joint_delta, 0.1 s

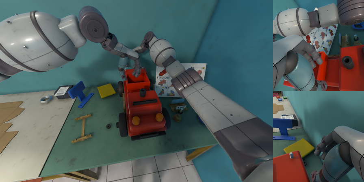R joints 100 14 -37 42 80 -87 -23, 943 -71 1060, -32 27 -91, 65 76 0, 43, tips 21 26 154, 34 90 155, 9 90 155. L joints 116 38 -73 115 85 -70 19, 629 -41 1158, 0 0 -100, -51 86 0, 47, tips 21 -24 153, 34 -91 154, 9 -92 154. Torso joints 450. Base. Head -9 41. Camera 215 -11 1413, 74 -11 -66, -15 -99 0

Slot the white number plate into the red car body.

R490497502493496513489501t500500500i500499500m500500500 L500500500501500500500501t500500500i500500500m500500500 B500500500 E499500
